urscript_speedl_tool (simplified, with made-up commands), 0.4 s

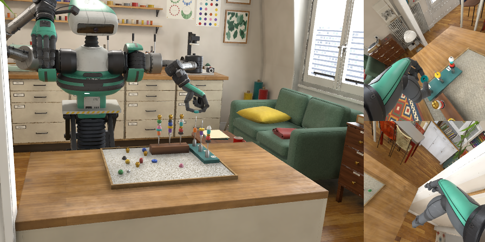R -436 139 1275, 0 100 0, 30 0 -95, 96, tips 15 -12 123, 21 106 124, 4 106 125, -13 107 122, -28 104 102. L 83 374 1597, 2 98 -18, -100 0 -7, 9, tips 18 -30 106, 18 -63 108, 6 -44 65, -10 -42 58, -22 -41 52. Base. Camera 563, 1 25 97, 100 -5 0

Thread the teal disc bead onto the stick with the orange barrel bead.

right: speedl(in_tool([0.000, 0.000, 0.000, 0.00, 0.00, 0.00]), a=5)
right: rq_move(0)
right: set_thumb([0.000, 0.000, 0.000])
right: set_index([0.000, 0.000, 0.000])
right: set_middle([0.000, 0.000, 0.000])
right: set_ring([0.000, 0.000, 0.000])
right: set_little([0.000, 0.000, 0.000])
left: speedl(in_tool([-0.075, -0.005, 0.020, 0.00, -0.01, 0.07]), a=5)
left: rq_move(255)
left: set_thumb([-0.001, 0.002, 0.001])
left: set_index([0.000, 0.000, 0.000])
left: set_middle([0.000, 0.000, 0.000])
left: set_ring([0.000, 0.000, 0.000])
left: set_little([0.000, 0.000, 0.000])
set_base([0.000, 0.000, 0.000])
